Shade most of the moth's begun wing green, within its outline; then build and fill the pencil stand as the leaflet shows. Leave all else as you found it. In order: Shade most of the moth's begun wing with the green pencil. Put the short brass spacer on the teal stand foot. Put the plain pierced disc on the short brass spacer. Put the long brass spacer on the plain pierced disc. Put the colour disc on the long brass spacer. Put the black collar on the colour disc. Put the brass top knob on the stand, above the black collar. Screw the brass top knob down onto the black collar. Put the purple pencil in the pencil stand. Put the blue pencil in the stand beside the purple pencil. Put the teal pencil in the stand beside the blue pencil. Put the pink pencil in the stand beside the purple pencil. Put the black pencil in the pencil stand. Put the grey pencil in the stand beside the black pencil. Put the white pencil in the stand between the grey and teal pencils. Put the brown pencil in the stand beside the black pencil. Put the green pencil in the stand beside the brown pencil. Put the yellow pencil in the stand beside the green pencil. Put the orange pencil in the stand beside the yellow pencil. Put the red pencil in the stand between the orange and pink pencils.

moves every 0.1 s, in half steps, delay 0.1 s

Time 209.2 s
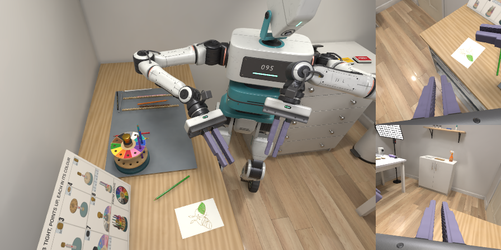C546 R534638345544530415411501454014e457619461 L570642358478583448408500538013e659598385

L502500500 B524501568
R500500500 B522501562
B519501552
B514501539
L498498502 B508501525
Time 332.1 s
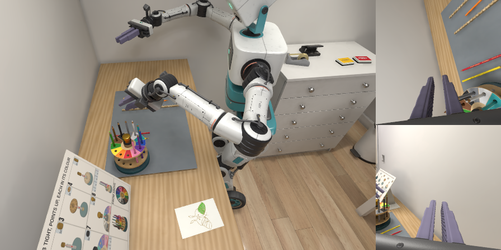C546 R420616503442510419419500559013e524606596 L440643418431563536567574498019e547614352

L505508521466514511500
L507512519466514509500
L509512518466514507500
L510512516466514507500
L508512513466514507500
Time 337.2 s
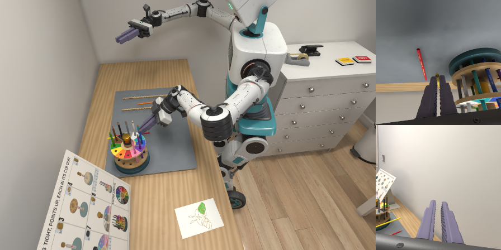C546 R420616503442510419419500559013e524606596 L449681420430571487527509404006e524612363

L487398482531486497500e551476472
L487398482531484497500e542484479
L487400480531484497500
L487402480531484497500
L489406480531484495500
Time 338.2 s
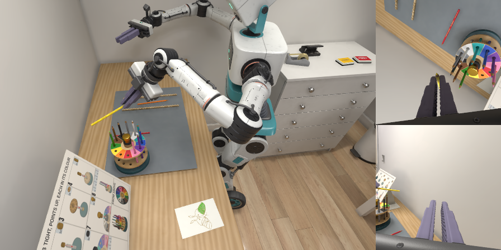C546 R420616503442510419419500559013e524606596 L443634409438578511556554437006e539605355

L489458478532482491500
L489460478530480491500
L489460480528480488500e497482506
L491464480528482488500
L491468478529482486500
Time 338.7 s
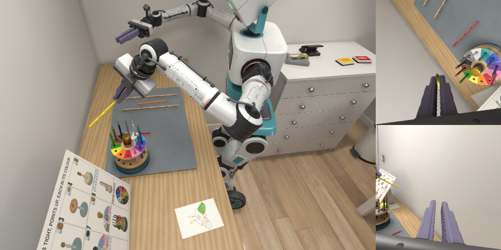C546 R420616503442510419419500559013e524606596 L440622403443579523571562465006e539602356

L492474476529480485500
L491478478527480484500
L493480479527482484500
L493480479527482484500
L492482476527480482500
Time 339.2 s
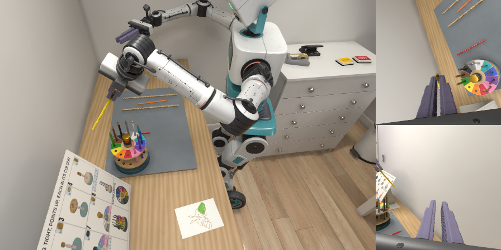C546 R420616503442510419419500559013e524606596 L438616397449579535583555495006e536600358

L492488476527480482500
L493502479525482482500
L494516477524482480500
L494530477524482480500
L494540477524482478500
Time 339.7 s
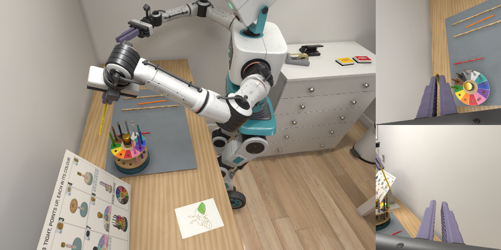C546 R420616503442510419419500559013e524606596 L436616391457577546590537523006e532599361

L494546475524482478500
L494546475522482477500
L496544477522482477500
L495542479520484479500
L497538483515488484500e489506506
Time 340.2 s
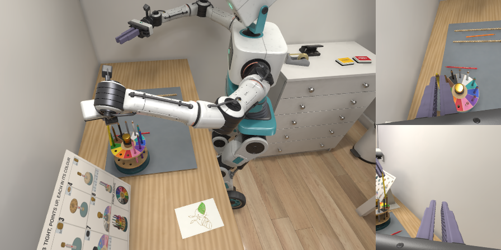C546 R420616503442510419419500559013e524606596 L435628384465574557590510543006e528602362

L498532489510492489500e493504503
L499522494505496495500
L498514498502498498500
hold
L500502500
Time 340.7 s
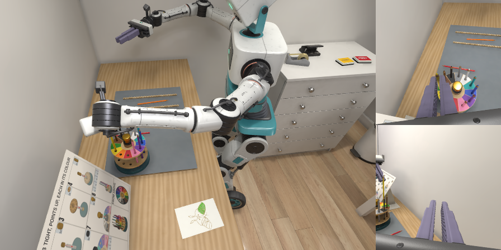C546 R420616503442510419419500559013e524606596 L434635382467573560587500549006e526604363

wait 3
L500502500
L500504502
L498504502
L498504502498500498500
L498506502
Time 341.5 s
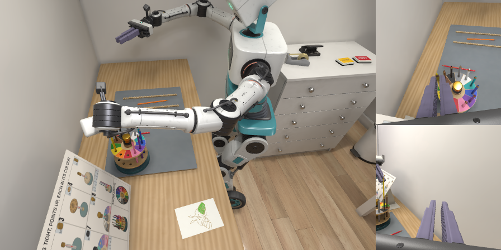C546 R420616503442510419419500559013e524606596 L434635382466573560587500549006e526605363

L500508500
L500510500
L500510500
L500508500
hold
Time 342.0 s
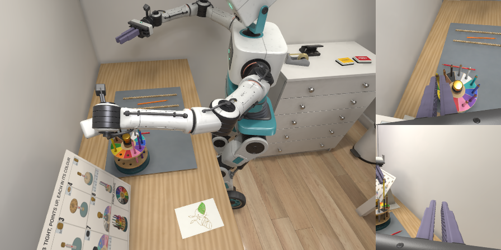C546 R420616503442510419419500559013e524606596 L434638383467573559587500548006e526605363

hold
hold
L500508500
L500518500
L500532500
L500544500502500502500
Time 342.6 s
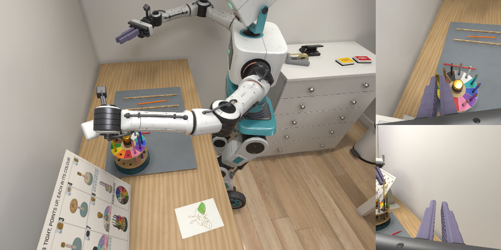C546 R420616503442510419419500559013e524606596 L434640383467574559587500549006e527606362

L498548500
L500544500
L500532502
L500522500
L500514500
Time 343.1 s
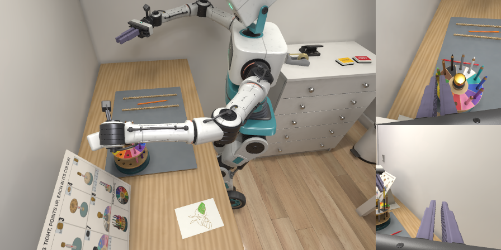C546 R420616503442510419419500559013e524606596 L434651383466573560587500549006e529611360

L500508500
hold
hold
L500506500
L500512500
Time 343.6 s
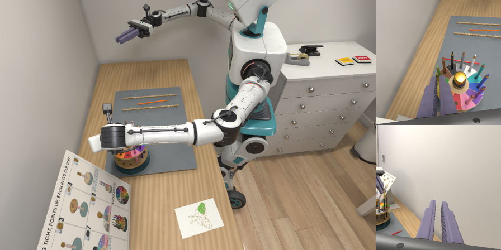C546 R420616503442510419419500559013e524606596 L434654383466573560587500549006e529612360

L500520500
L500524500
L500520500
L500512500
L500506500e502494500
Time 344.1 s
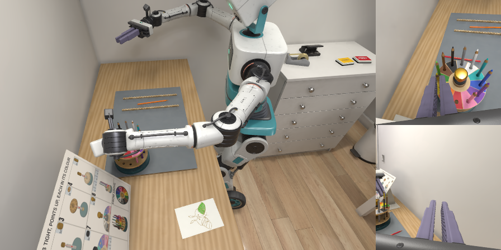C546 R420616503442510419419500559013e524606596 L433659383466573560587500549006e529613360

L500502500500500500510
L500502500500500500507
L500502500
hold
hold
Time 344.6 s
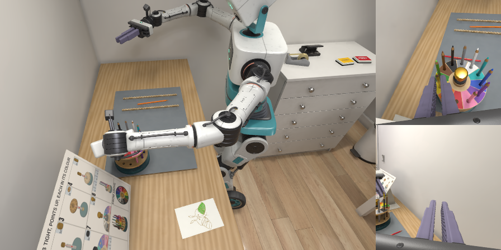C546 R420616503442510419419500559013e524606596 L434659383466573560587500549010e529613359

hold
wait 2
L501496496
L503488492
L508474487
L513460482498500500500
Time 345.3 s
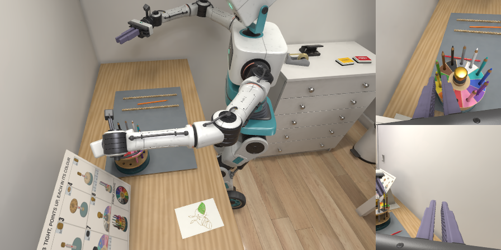C546 R420616503442510419419500559013e524606596 L434657382466573560587500548013e529613359

L514448486496502501500
L513446496495504505500
L513456516490508509500
L514468537486512514505
L513482555481516517500
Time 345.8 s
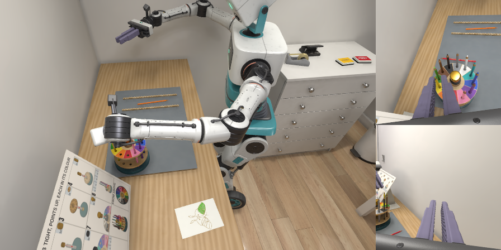C546 R420616503442510419419500559013e524606596 L438645382465575557589508544013e533610358

L514496565477518518500
L513500569476520520500
L513500569478520521500
L515502569478520521500e511494496
L515504569477520518500
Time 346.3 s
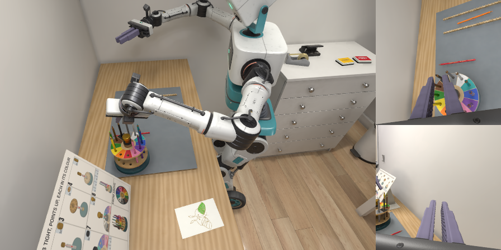C546 R420616503442510419419500559013e524606596 L441644400460579547591533524018e540610355

L515510567475520518500
L515516567475520516500
L515522567475522514500
L515524567475522514500
L515524567475520514500
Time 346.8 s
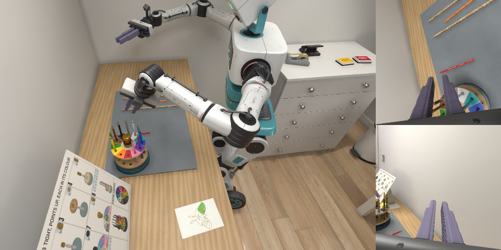C546 R420616503442510419419500559013e524606596 L446648419455582535587550496018e539609355

L516524565475520514500
L517526566473522514500e468482519
L517526566473522514500e461476528
L517524568474520512500
L517526566472520510500
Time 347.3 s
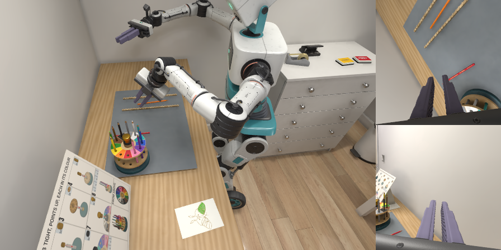C546 R420616503442510419419500559013e524606596 L450655437449583524576556466018e531605360

L518530564472522508500
L518530564472522508500
L519530566472522508500
L519530566472520510500e442472571
L519532566470520507500
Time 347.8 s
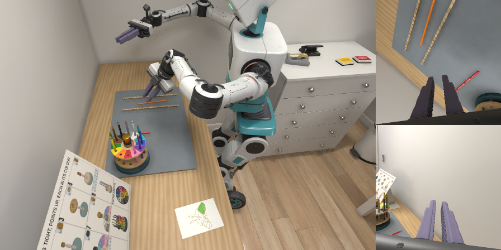C546 R420616503442510419419500559013e524606596 L455662453447584513563550440018e515599373

L519534566471522505500
L519542566471522505500
L521546566471520505500
L523550567471520503500
L523552567471520501500
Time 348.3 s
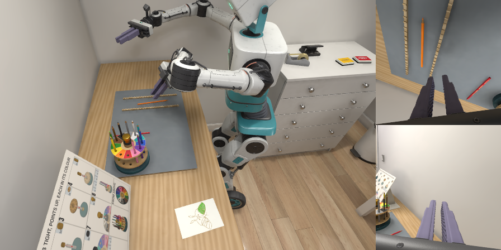C546 R420616503442510419419500559013e524606596 L461674473443582499545530416018e500595399

L521552566469520501500
L522552564469520501500e485514617
L519546558476520500500
L516538549480516501500
L513526535486510502500
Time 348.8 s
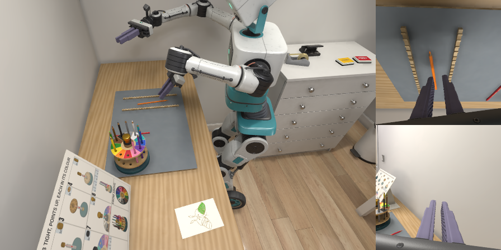C546 R420616504442510419419500559013e524606596 L466687490441580488528506404018e494600430

L509516522492506501500
L503506509496504499500
hold
hold
L500500500
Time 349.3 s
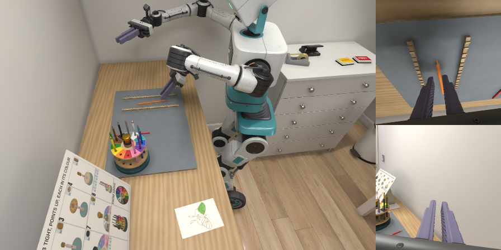C546 R420616503442510419419500559013e524606596 L468690494440579485524500403018e494602439

L500502500
L500506500
L502510498
L504520499
L504526499
L500524498
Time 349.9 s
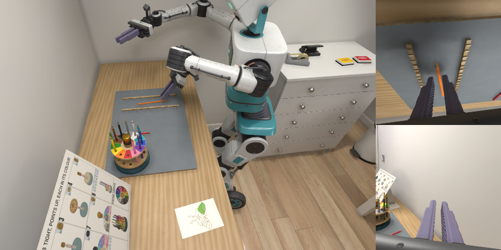C546 R420616503442510419419500559013e524606596 L468693494440579486524500403018e494604439

L500518498
L500510500
L500504500
hold
L500500500500500500481
hold
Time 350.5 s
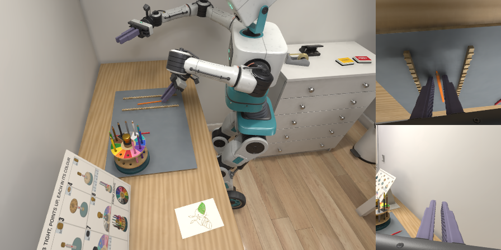C546 R420616503442510419419500559013e524606596 L468697494440579486524500403018e494607440

hold
hold
hold
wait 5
L500494500
L498484498502500500500
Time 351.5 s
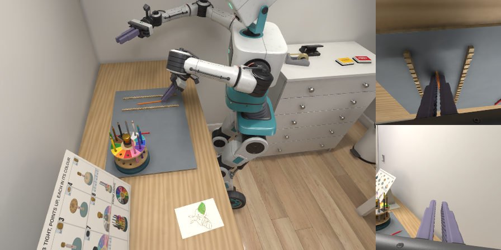C546 R420616503442510419419500559013e524606596 L469697494440579486524500403007e494606440

L497464491504498501500
L495448483508494499500
L489434470514490500500
L486424459520488499500e508452416
L482418450524484500500e514452401
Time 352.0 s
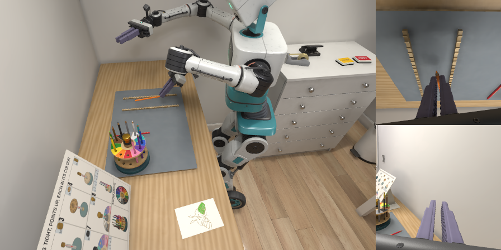C546 R420616504442510419419500559013e524606596 L467684489440580490528509405007e494600431

L481418446527482498500e522462394
L479418444529482499500e530472391
L479418444528482501500e536480392
L481418444528482501500e543486400
L479420444529482499500e548492405
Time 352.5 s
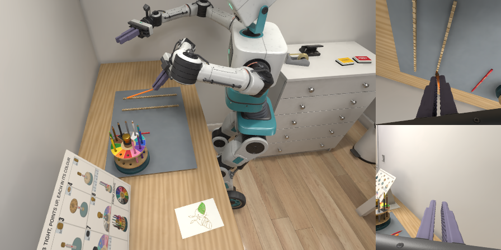C546 R420616503442510419419500559013e524606596 L461661474441581502543533416007e501590402

L479428442529482497500e551498411
L480436440529482497500e550510419
L482442440529482495500e551518425
L482448438530482493500e552520432
L482450438530480493500
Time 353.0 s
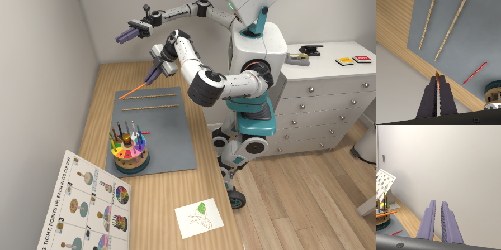C546 R420616503442510419419500559013e524606596 L456642457443581515558552437007e515591377

L482452438530480493500
L482452438530482493500
L482452438530482491500
L482454438530480491500
L484458437530480489500
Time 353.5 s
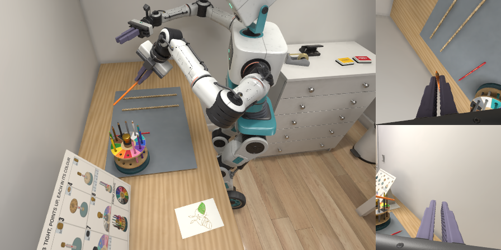C546 R420616503442510419419500559013e524606596 L451629440446579529571561466007e528598363

L486462437529482486500
L486462437529482486500
L486462437529482486500
L486464435527482484500
L486464435527484484500e513500494
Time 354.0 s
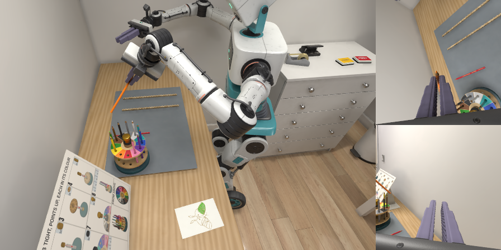C546 R420616503442510419419500559013e524606596 L447618423450576542582557496007e535603358

L484466437529484485500e511498496
L486472435527482484500
L486482435527482482500
L488492435526484480500
L489500433526484480500
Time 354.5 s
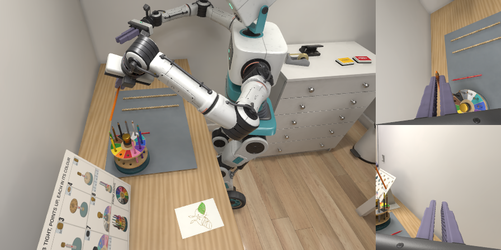C546 R420616503442510419419500559013e524606596 L444611405454571554589540523007e537603357

L491504434526484480500
L491506432526486478500
L489508433524486478500
L488508437524486480500
L491512446519488483500
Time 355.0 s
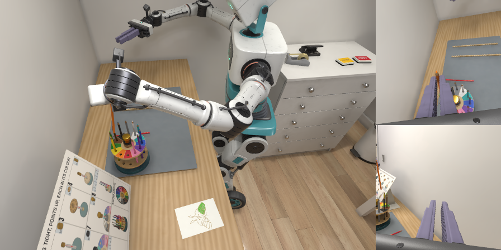C546 R420616503442510419419500559013e524606596 L441612386460565565590513542007e533603359

L493518456514490486500
L496526473510494491500e493500505
L498534488505496497500
L499536494
L498538498
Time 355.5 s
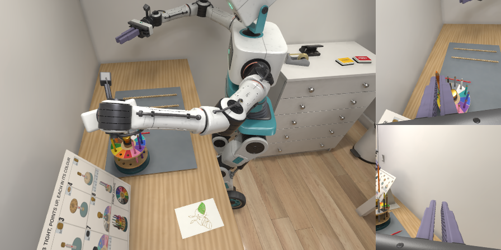C546 R420616503442510419419500559013e524606596 L440619378462561569587500548007e529603361

L500540500
L500540500
L500538500
L500538500
L500534500
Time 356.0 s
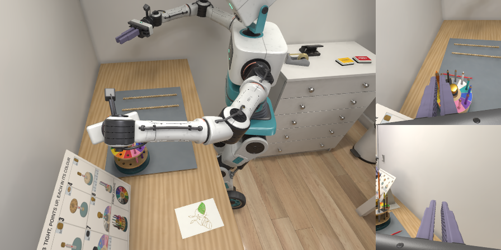C546 R420616503442510419419500559013e524606596 L440629378461561569587500548007e533608358

L500530500
L500522500
L500512500
hold
hold
